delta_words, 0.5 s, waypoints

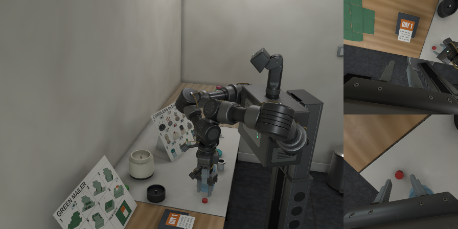R 160 1034 1347, -1 100 0, -79 -1 61, 50. L 132 771 1093, 0 100 0, 29 0 96, 34. Base. Camera 1092, 0 42 91, 100 0 0

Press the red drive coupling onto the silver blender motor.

R right 4 down 12 near 2 tipaway 0 L away 1 B500500500
